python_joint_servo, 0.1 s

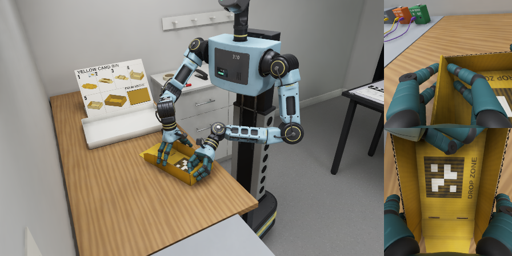R joints 42 11 -50 85 45 -100 46, 473 -20 46, -2 14 -99, 100 9 0, 112, tips 19 -87 119, 19 87 119, -19 86 119, -19 -86 119. L joints 7 24 -50 109 -37 -68 153, 506 125 35, 87 15 -47, 9 -99 -15, 10, tips 18 6 130, 19 -20 131, -19 -16 132, -19 18 130. Torso joints 729. Base. Camera 1099 746 753, -60 -62 -50, -70 71 -4
right.servo_j([0.738, 0.191, -0.876, 1.487, 0.780, -1.739, 0.797])
right.gripper.move(0.112)
right.move_thumb(0.019, -0.087, 0.119)
right.move_index(0.019, 0.087, 0.119)
right.move_middle(-0.019, 0.086, 0.119)
right.move_ring(-0.019, -0.086, 0.119)
left.servo_j([0.123, 0.426, -0.873, 1.906, -0.638, -1.190, 2.666])
left.gripper.move(0.010)
left.move_thumb(0.018, 0.006, 0.130)
left.move_index(0.019, -0.020, 0.131)
left.move_middle(-0.019, -0.016, 0.132)
left.move_ring(-0.019, 0.018, 0.130)
torso.move(0.729)
base.move(0.000, 0.000, 0.000)

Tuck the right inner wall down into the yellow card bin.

right.servo_j([0.739, 0.189, -0.876, 1.480, 0.780, -1.734, 0.793])
right.move_thumb(0.019, -0.087, 0.118)
right.move_index(0.019, 0.086, 0.118)
right.move_middle(-0.019, 0.087, 0.118)
left.servo_j([0.087, 0.439, -0.894, 1.854, -0.785, -1.084, 2.787])
left.gripper.move(0.000)
left.move_thumb(0.018, 0.005, 0.130)
left.move_index(0.019, -0.014, 0.129)
left.move_middle(-0.019, -0.008, 0.129)
left.move_ring(-0.019, 0.016, 0.130)
